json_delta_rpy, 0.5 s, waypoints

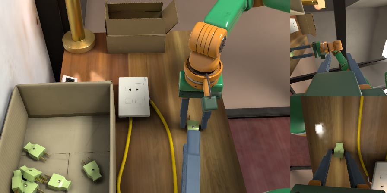R 285 -205 20, 0 2 -100, 99 -11 -1, 34. L 338 -16 218, -15 -97 20, 1 20 98, 40. Camera 423 257 642, -4 -66 -75, -100 5 1

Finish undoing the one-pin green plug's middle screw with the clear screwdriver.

{"right": {"position": {"x": -1.1, "y": -10.1, "z": 25.2}, "rotation": {"roll": -0.6, "pitch": -0.8, "yaw": 8.0}}, "left": {"position": {"x": 0.2, "y": 0.1, "z": -0.1}}}
